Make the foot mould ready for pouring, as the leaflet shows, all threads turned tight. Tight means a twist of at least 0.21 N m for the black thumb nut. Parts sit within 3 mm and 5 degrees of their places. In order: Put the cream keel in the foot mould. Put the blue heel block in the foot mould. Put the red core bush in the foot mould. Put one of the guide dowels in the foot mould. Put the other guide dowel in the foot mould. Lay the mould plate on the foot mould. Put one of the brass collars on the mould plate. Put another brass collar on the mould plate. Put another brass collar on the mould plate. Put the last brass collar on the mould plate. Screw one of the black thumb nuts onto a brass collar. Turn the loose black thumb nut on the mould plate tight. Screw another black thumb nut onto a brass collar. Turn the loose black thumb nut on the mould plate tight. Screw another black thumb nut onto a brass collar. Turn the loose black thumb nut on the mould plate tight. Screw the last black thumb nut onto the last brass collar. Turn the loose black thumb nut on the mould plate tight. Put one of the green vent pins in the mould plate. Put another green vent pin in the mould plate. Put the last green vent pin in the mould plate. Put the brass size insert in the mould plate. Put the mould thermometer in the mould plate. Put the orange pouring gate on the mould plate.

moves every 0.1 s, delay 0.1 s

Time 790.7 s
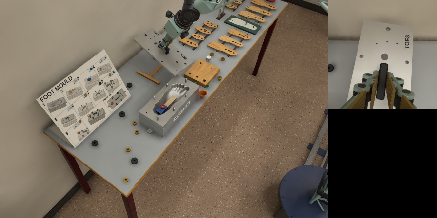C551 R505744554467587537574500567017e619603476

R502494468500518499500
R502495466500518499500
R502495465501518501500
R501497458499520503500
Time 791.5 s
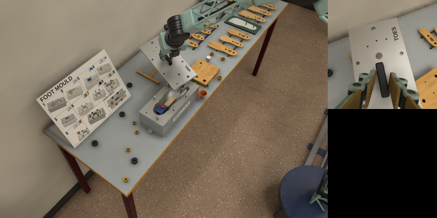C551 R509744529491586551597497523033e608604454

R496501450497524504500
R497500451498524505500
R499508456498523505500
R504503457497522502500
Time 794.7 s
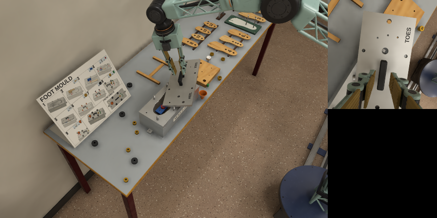C551 R522745506529596495593471479034e601627467

hold
R501504499
R502509499
R504515499500499500500
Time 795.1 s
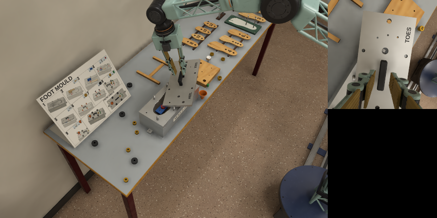C551 R523746506529596495593471479034e601627467

R505517499
R505516499
R504512499
R503508499
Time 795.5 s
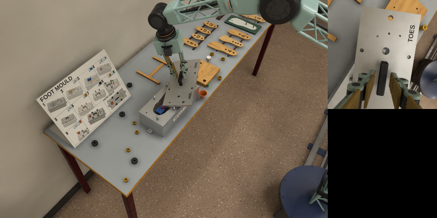C551 R524752506529596495593471480034e601628467

R501505500
R501503500
R501503500
hold
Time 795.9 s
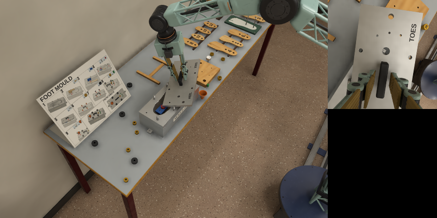C551 R525754506529596495593471480034e601628467

hold
R500500500500500500466
hold
hold
hold
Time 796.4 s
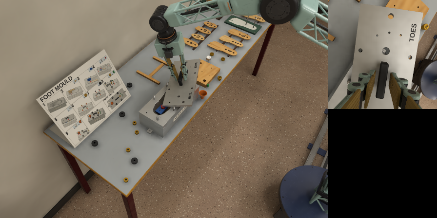C551 R525755506529596495593471480028e601628467

hold
hold
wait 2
R500497500
R501495500
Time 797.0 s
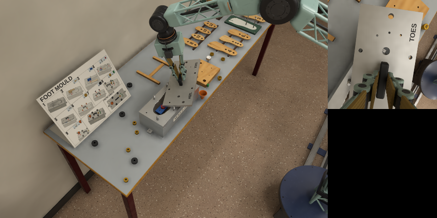C551 R525755506529596495593471479017e601628467

R503491499500500502500
R504487499501500504500
R506482499501500507500
R506479499502500509500
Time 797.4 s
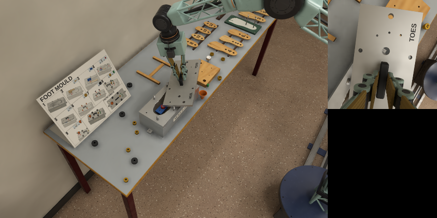C551 R526754505524597496595476479017e603623467

R507479499502500510500
R505476499502500510500
R503479496501502509500
R499482493500504507500
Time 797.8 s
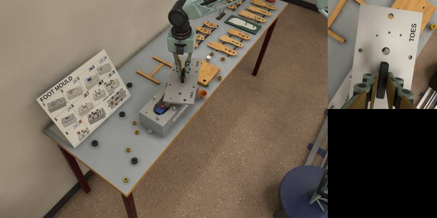C551 R529748505507600500597493479017e613603464

R494490489500506504500
R489492485501508501500
R484494478501511500500
R480495474501513500500
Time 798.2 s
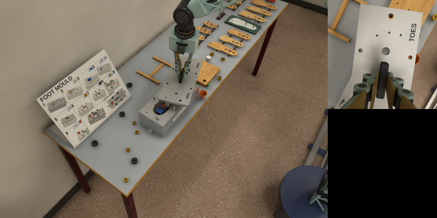C551 R526745500501600500595499468017e616596462

R478498473500513501500
R477501474499513501500
R480504475499512501500
R483503479500511501500
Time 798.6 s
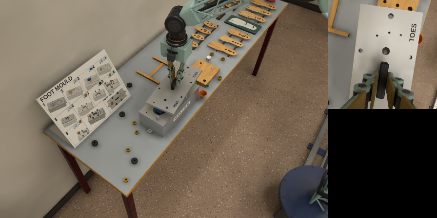C551 R517747489502600500586499449017e611600455

R488504484500508501500
R492501489500505501500
R497498495
hold
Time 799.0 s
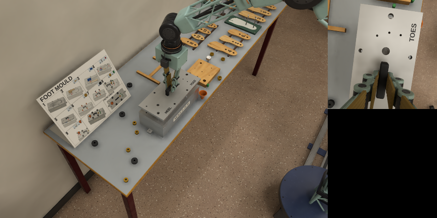C551 R512750483501600501580499440017e607604451

R501495500
hold
hold
hold
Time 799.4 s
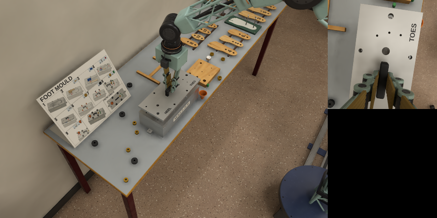C551 R512750483501600500580499440017e607604451

R501494499500500501500
hold
hold
hold
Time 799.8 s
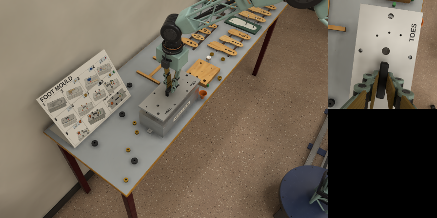C551 R512750483500600500580500440017e608603451

hold
R499496500
R500498500
R500500500500501500500
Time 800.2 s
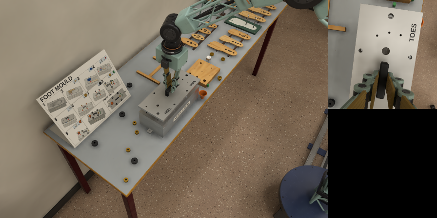C551 R512751483500600500580500440017e607604451

R500499500
R500499500
R501499500
R501501500
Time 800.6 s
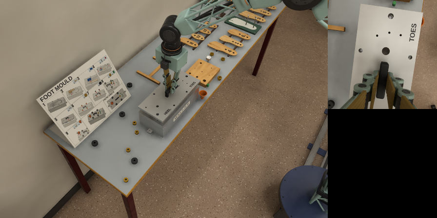C551 R512752483501600500580500439017e607605451

R501502500
R500505500
R500508500
R500507500
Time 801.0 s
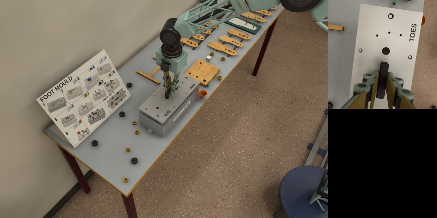C551 R512756483501600500580500439017e606607452

R501503500
R500500500
R500499500
hold
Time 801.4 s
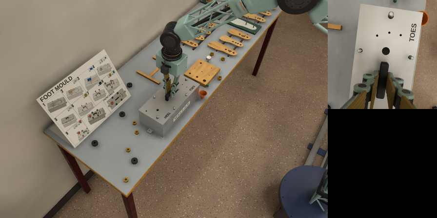C551 R512760483500600500580500439017e605609452

hold
R501501499500500500515
hold
R501500500
hold
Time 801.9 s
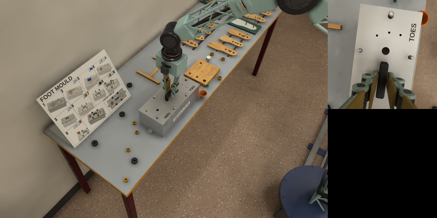C551 R512760483500600500580500439027e605609452

hold
hold
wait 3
R500501500
hold
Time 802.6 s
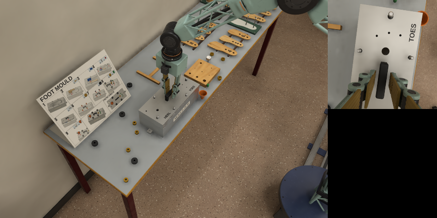C551 R512760483500600500580500439032e605609452

hold
hold
R500490500
R500480499
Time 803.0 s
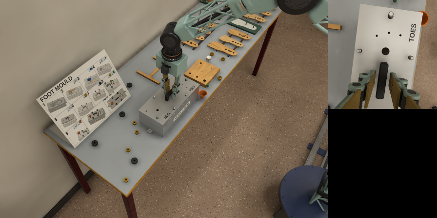C551 R512760483500600500580500439032e605609452

R504471497
R508471494
R512476491
R512483490
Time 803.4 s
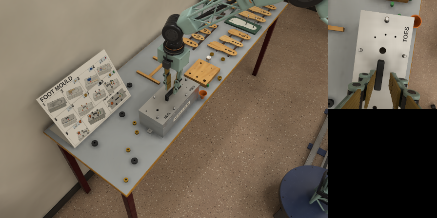C551 R514749481500600500580500439032e608602451

R508492493
hold
hold
hold
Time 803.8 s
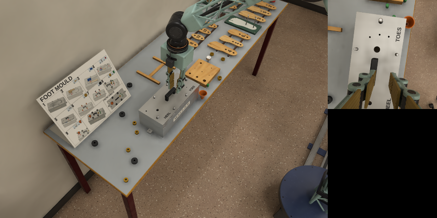C551 R517746479500600500580500439032e611596449

hold
hold
B500504500
B500510500
B500519500
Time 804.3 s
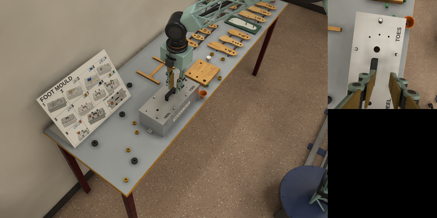C551 R517746479500600500580500439032e611597449

B500527500
B500534500
B500540500
B501547500
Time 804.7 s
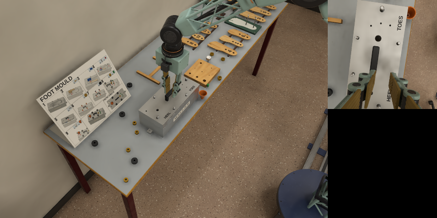C551 R511746471500600500580500439032e605597441

B501553500
B500558500
B500562500
B501566499
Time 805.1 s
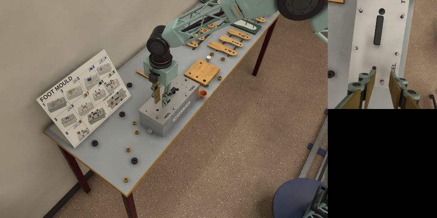C551 R498746454500600500580500439032e592597424

R500501500 B501569499
B500571500
B500572500
B501572500
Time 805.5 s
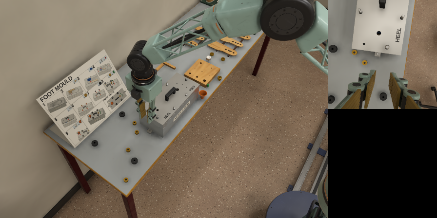C551 R482746432500600500579500439032e576597402

B501572499
B500570499
B500568500
B500564500
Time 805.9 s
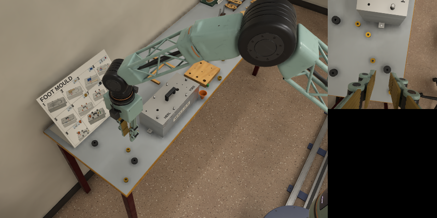C551 R464746409500600500579500439032e558597379

B500561500
B500556500
B501550500
B501544500
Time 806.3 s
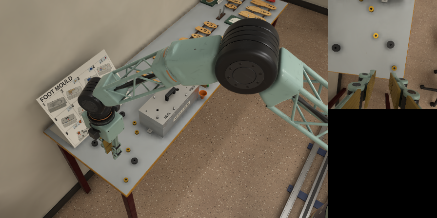C551 R449746389500600500579500439032e543597359

B500538499
B499531499
B500523500
B501515500
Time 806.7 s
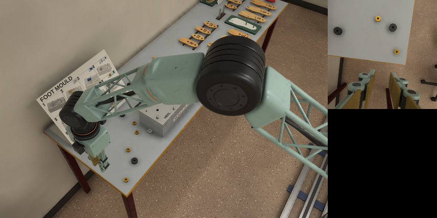C551 R439746376501600500579500439032e533597346

B500508500
hold
hold
hold
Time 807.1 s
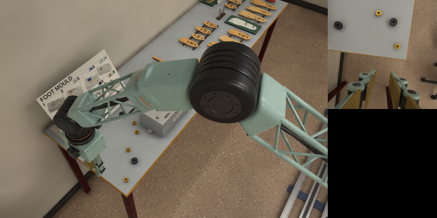C551 R437746373501600500579500439032e530597343

hold
hold
hold
R506506502500501500503
R513514505500502500500
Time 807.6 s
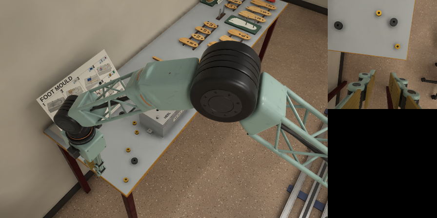C551 R437746373500600500579500439032e531597343

R521524508500503500500
R524531510500504500500
R527536510500505500500
R528539510500506500500
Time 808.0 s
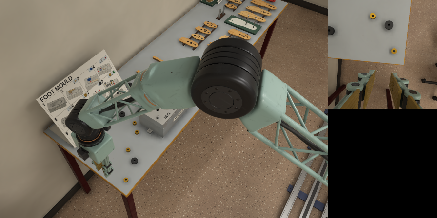C551 R444755376500600500577500436035e531597346

R528539510500506500500
R526540510500506500500
R521538508500505500500
R516535506500504500500
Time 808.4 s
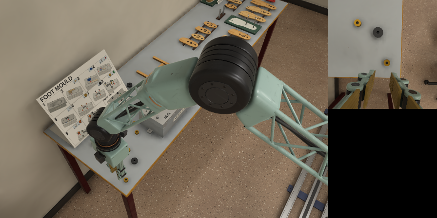C551 R455771381500600500571500430035e531601351

R510527504501503500500
R506521502
R502511500
hold
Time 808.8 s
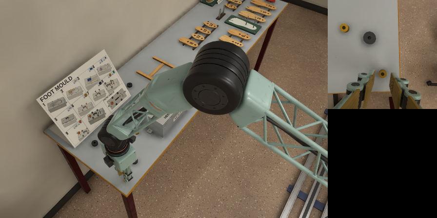C551 R460783382500600500568500427035e529607354

R500499500500500500500
hold
R500502501
R500508501
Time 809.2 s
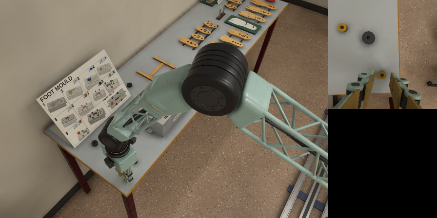C551 R460784382500600500568500427035e528607354

R499515501
R500516500
R500512500
R500507500
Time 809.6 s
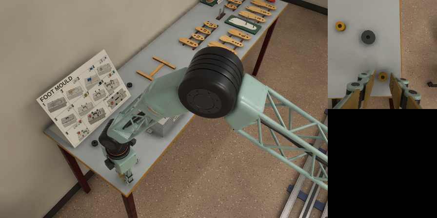C551 R460789382500600500568500427035e527611355

R500505500
R501503500
R501502500
hold
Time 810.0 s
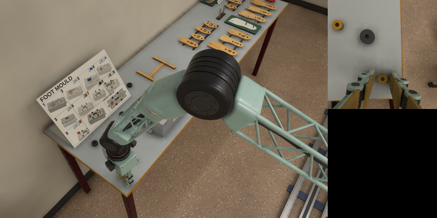C551 R460791382500600500568500427035e526612356

hold
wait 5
R500500501500500500475
hold
R500500500
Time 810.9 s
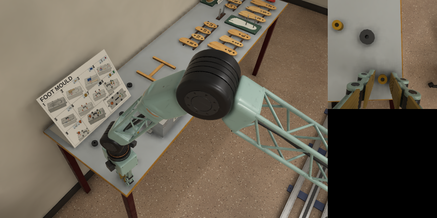C551 R460791383500600500568500427035e526613356

hold
hold
hold
R500494501
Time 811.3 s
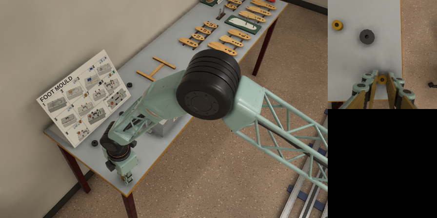C551 R460791383500600500568500427020e526613356

R501483503
R507474511
R517472523500501500500
R525476534
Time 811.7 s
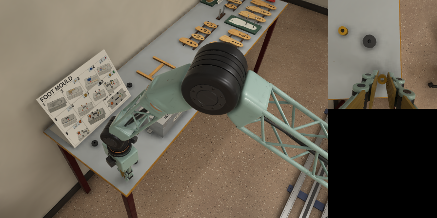C551 R462784385500600501568501427020e529608356

R529476540499502499500
R530477542
R530478543
R530479543501501499500
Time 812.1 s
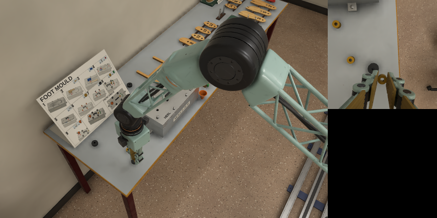C551 R473774402499600499566500425020e539599365

R530479543501502499500
R530480542
R530480543501501499500
R530480544
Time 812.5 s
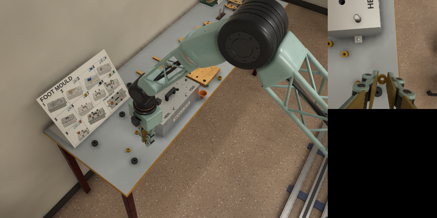C551 R486766419499600500565500424020e549593375

R531481544500502499500
R531482544
R531483544501502499500
R531484544
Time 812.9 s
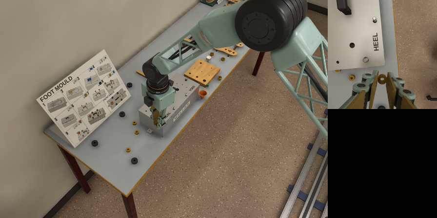C551 R498758437499600499564500423020e560589384

R531487544501501499500
R531491543
R529497540501501499500
R523505532501501499500
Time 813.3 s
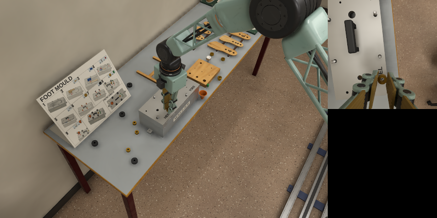C551 R511753455499600499563500422020e570587393

R514512520
R507513510
R502508503
hold
